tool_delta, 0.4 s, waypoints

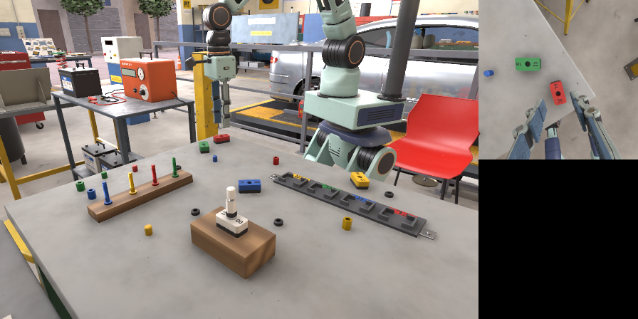R -56 244 888, 1 100 0, -46 0 89, 46. Base. Camera 1201, 0 39 92, 100 1 0

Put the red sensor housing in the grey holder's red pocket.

R503501543500501499500
